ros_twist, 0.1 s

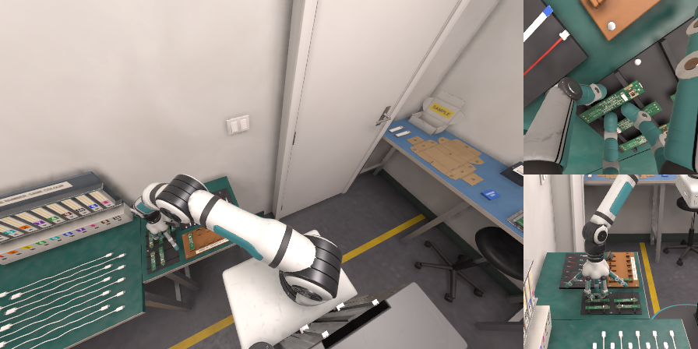R 541 451 819, 0 0 -100, 0 100 0, 28, tips 0 -22 146, 113 -37 129, 13 18 146, -13 18 147, -113 -37 129. Base. Camera 13 160 1731, 58 -26 -77, -40 -92 0

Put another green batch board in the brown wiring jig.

twist: {linear: {x: 0.000, y: 0.000, z: 0.000}, angular: {x: 0.00, y: 0.00, z: 0.00}}
gripper: {position: 0.028}
thumb: {thumb_x: 0.000, thumb_y: 0.000, thumb_z: 0.000}
index: {index_x: 0.000, index_y: 0.000, index_z: 0.000}
middle: {middle_x: 0.000, middle_y: 0.000, middle_z: 0.000}
ring: {ring_x: 0.000, ring_y: 0.000, ring_z: 0.000}
little: {little_x: 0.000, little_y: 0.000, little_z: 0.000}
cmd_vel: {linear: {x: 0.000, y: 0.000}, angular: {z: 0.00}}
